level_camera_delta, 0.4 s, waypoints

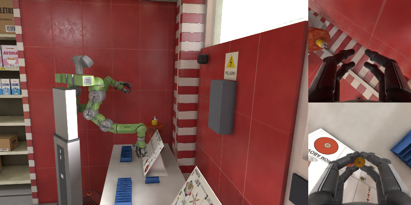R -103 758 1613, 0 100 1, -71 -1 70, 0, tips 20 -6 145, 18 8 145, -18 7 145, -18 -9 146. L -253 226 2093, 82 35 45, 2 -81 59, 23, tips 19 19 146, 18 -20 147, -18 -20 147, -18 20 147. Base. Camera 864, 0 17 98, 100 -1 0

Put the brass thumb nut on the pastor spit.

R540387596503453502500t499509496i500487493m500487494r500516493 L500500500500500500501t500500501i500500500m500499500r500500500 B500500500
